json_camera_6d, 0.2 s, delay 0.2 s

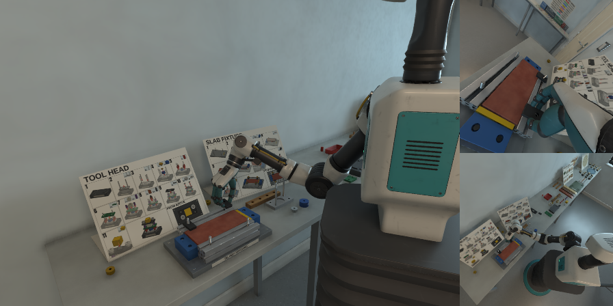R -17 184 1117, 3 94 34, -79 23 -56, 23, tips 15 28 124, 24 66 126, 6 67 125, -10 43 56, -22 42 51. Base. Camera 664, -4 -94 -35
{"arm": {"position": [-0.017, 0.184, 1.117], "rotation": [0.607, 0.254, -0.753, -0.794, 0.230, -0.562], "gripper": 0.023, "thumb": [0.015, 0.028, 0.124], "index": [0.024, 0.066, 0.126], "middle": [0.006, 0.067, 0.125], "ring": [-0.010, 0.043, 0.056], "little": [-0.022, 0.042, 0.051]}, "base": [0.000, 0.000, 0.000]}

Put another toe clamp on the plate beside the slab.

{"arm": {"position": [-0.016, 0.193, 1.121], "rotation": [0.600, 0.258, -0.757, -0.799, 0.223, -0.558], "gripper": 0.008, "thumb": [0.017, 0.042, 0.120], "index": [0.022, 0.057, 0.123], "middle": [0.006, 0.060, 0.123], "ring": [-0.010, 0.043, 0.056], "little": [-0.022, 0.042, 0.051]}, "base": [0.000, 0.000, 0.000]}
